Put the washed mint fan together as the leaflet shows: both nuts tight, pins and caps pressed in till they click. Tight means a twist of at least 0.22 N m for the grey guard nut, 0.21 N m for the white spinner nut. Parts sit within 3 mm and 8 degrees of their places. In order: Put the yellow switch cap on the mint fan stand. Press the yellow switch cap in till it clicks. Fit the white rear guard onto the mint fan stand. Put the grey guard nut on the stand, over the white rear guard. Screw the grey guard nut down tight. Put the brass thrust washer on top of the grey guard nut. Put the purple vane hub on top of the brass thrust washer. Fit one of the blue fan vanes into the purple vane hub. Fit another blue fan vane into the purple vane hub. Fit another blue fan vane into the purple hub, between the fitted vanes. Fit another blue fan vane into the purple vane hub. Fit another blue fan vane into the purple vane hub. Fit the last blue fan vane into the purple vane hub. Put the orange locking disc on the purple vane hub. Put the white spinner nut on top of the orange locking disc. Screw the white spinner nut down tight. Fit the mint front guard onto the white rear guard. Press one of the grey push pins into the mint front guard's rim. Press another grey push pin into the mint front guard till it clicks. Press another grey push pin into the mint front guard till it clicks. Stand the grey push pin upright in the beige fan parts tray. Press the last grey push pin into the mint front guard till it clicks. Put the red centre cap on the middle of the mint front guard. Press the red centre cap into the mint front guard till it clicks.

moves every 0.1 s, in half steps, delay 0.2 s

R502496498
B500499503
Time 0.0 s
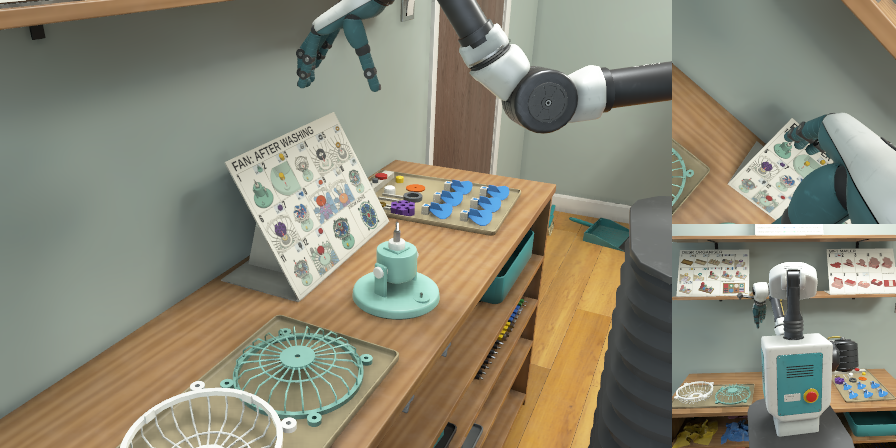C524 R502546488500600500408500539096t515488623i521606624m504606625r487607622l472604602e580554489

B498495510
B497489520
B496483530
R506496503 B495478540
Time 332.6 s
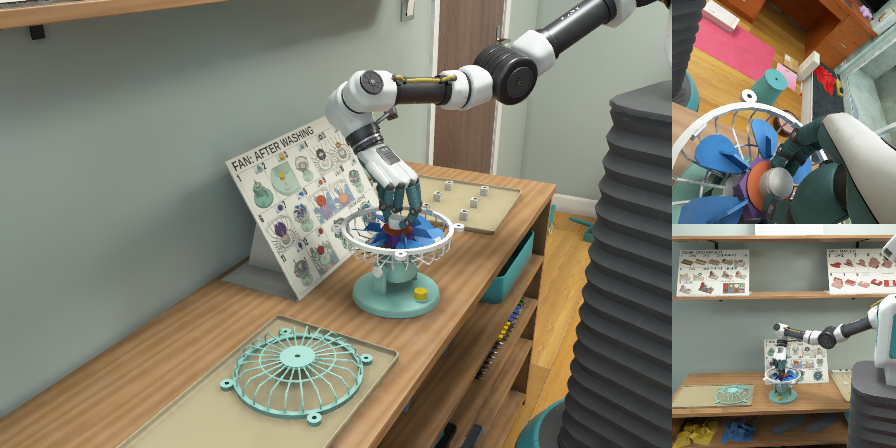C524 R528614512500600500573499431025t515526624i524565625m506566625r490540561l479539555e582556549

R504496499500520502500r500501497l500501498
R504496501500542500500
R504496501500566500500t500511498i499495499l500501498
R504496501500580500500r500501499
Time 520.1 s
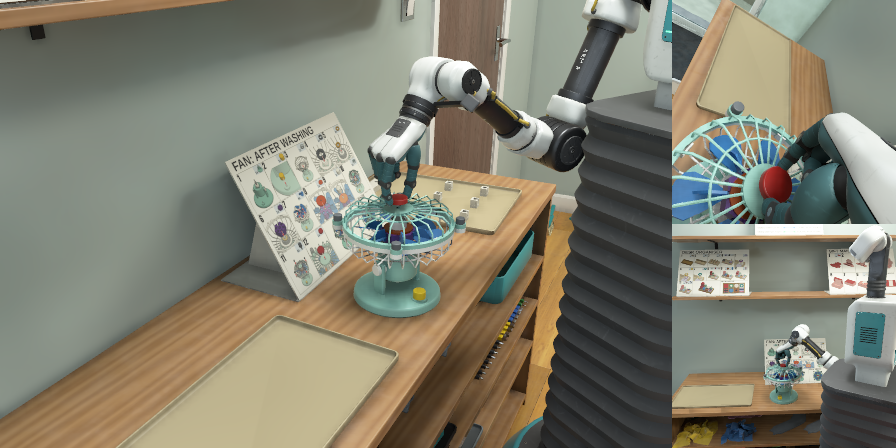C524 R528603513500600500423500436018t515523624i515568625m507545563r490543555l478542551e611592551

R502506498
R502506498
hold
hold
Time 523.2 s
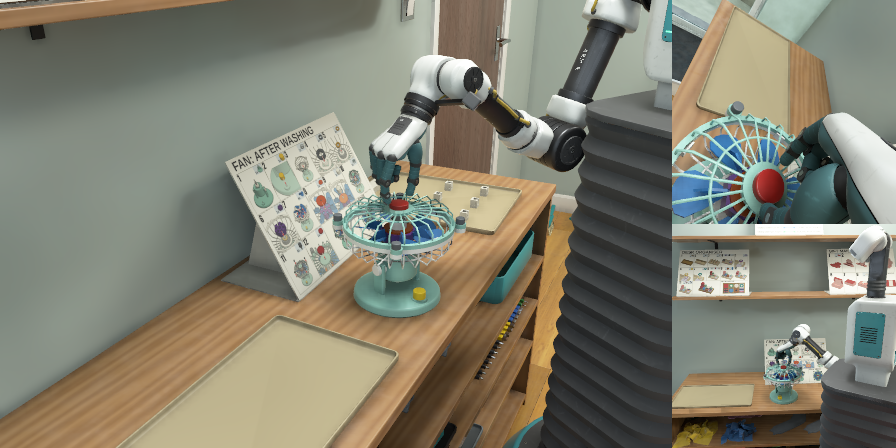C524 R528602513500600500423500436022t515521624i515572626m506543574r490541566l479539560e611592551

Rt500510500i500493499
Rt501500500i500496499
Rt501504499i501493498m500500499r500500499l500500499
Rt500503500i500498500m501500500r500499500
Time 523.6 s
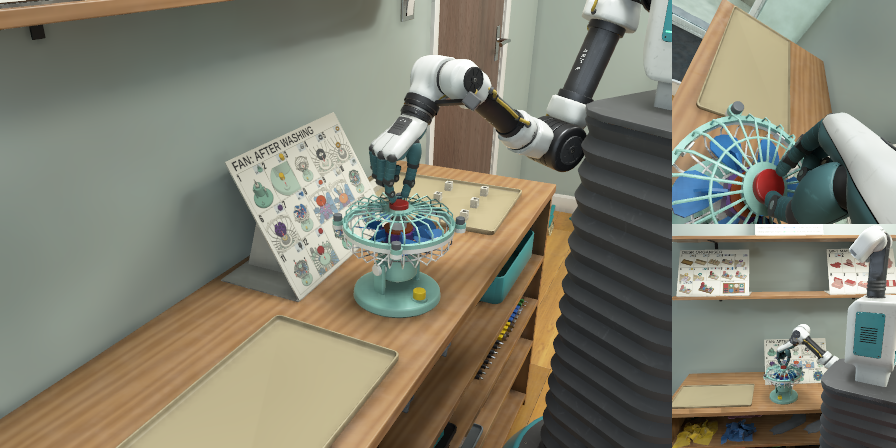C524 R528602513500600500423500436007t515531624i515562625m506543574r490541566l478539560e611592551

hold
Rt500499500r500500501l501500500
Rt500505498i501494498m500500499r500501499l501500499
Rt500502500i500498500m499500500r500501500l501500500
R502500498t500507498i501495498m499500498r500500498l500500499
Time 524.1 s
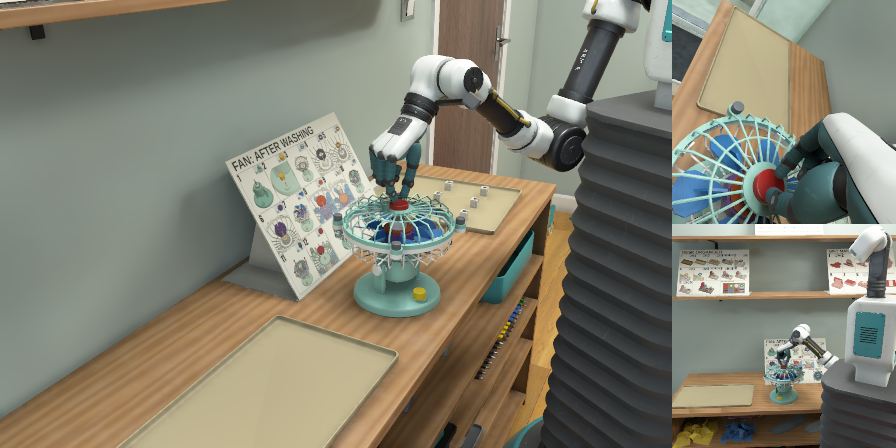C524 R528602513500600500423500436002t515534624i516558625m507543574r490540566l479539559e611592551

R504504499t501510497i502492497m500500497r500500497l500500497
R504510499t499497501i499504501m500500501r500500501l500500501
R502512498t500498501i499502501m500500501r500500501l500500501
R502512498t500503499i500497499m500500499r500501499l500501499
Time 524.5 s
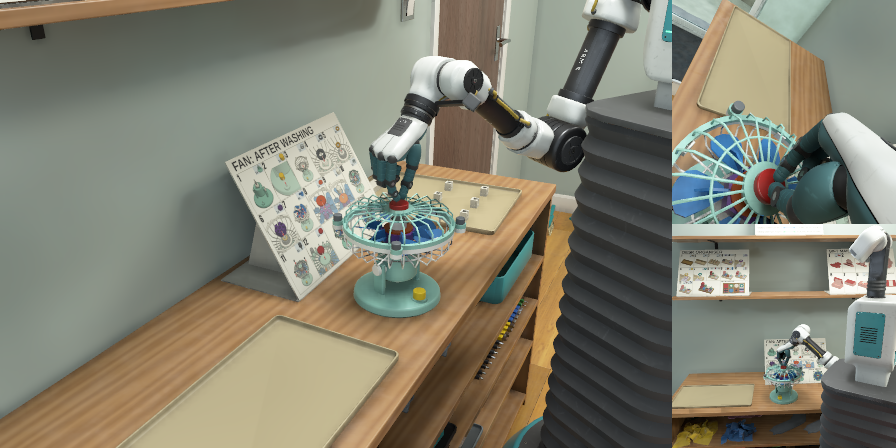C524 R528603513500600499423499436000t516540622i517553623m506543572r490540564l479539557e612592552

R502518500t500504499m500500497r500500497l501500497
R502524500m500500497r500500497l501501497
R502528500m500500497r500500497l501501498
Rt500502500m500500497r500500497l500500498
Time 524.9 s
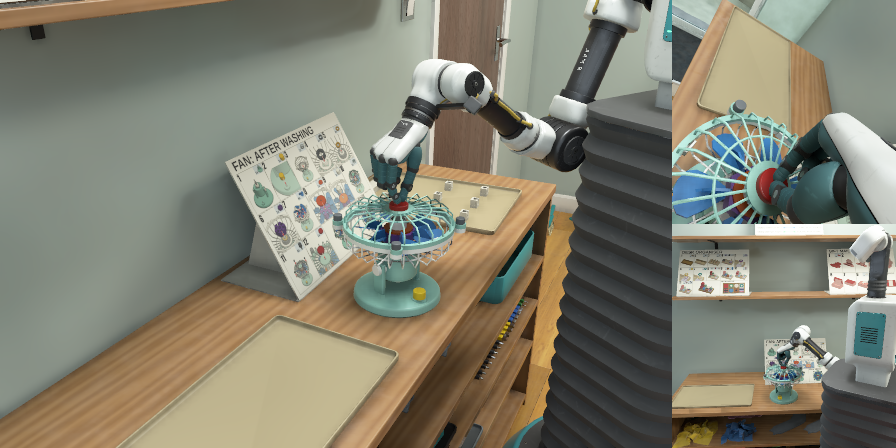C524 R528604513499600499423498436000t516540622i517553623m506544571r490540563l479539556e612592552

R500530498m500500497r500500497l500500498
Ri500498500m500500497l500500498
Rm500500497r500501497l500501498
R502526498
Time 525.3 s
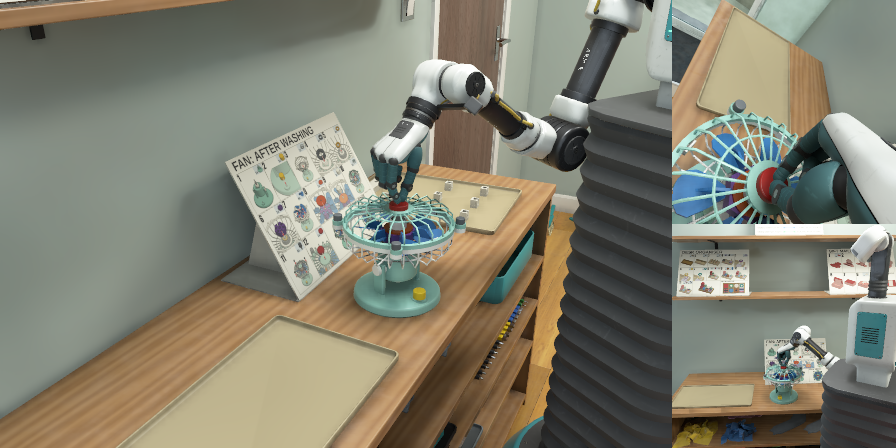C524 R528604513498600499423498436000t516541622i517553623m506544567r490540559l479540553e612592552

R502514500t500501500i500499500m500501498l500501499
R502498500t500499501i500501501r499501500
R502482498t500498501i500503501m500500501r499501501l500500501
R502464498t500498501m500499503r500500503l500499502
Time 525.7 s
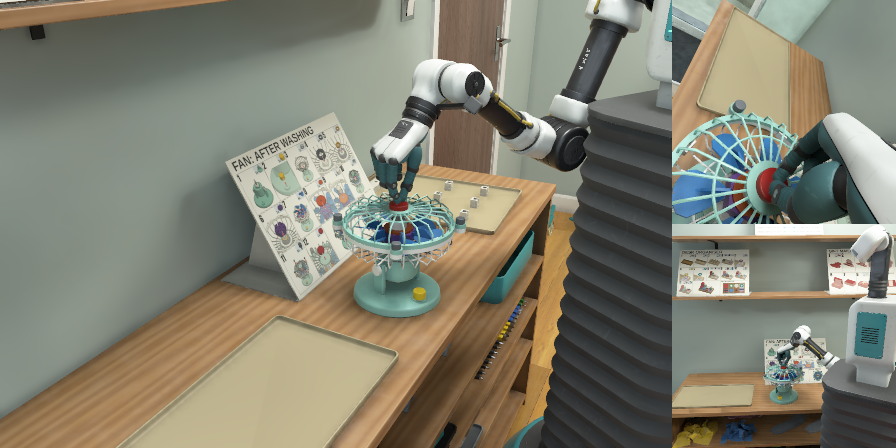C524 R528603513500600499423499436000t516540623i517553624m506545564r490541557l478541552e612592552

R502446498t500495501i499506501m500499509r500498508l501498507
R504440499
R504458499
Rm500500502r500500502l500500502
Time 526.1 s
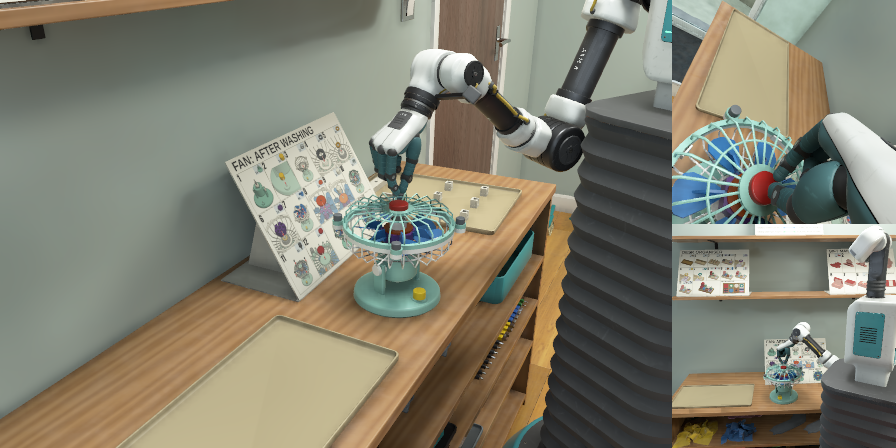C524 R528595513500600499423499436001t515535624i516559625m506543572r490540564l479539558e608590550

hold
hold
hold
R502484498t500493500i499507500
R502472498t500481500i499519500
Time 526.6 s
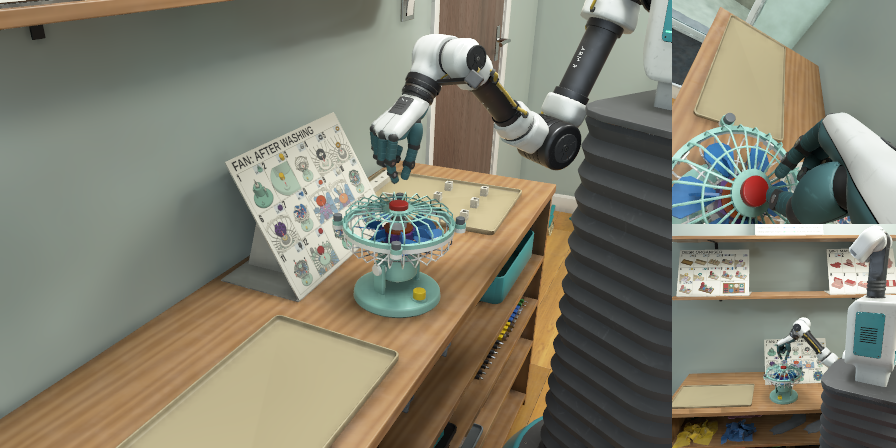C524 R529593513500600500423500436002t515534624i516560625m506543574r490540566l479539560e607590550

R502466498t499482500i499518500
R502468498t500488500
R502466498
R502468498
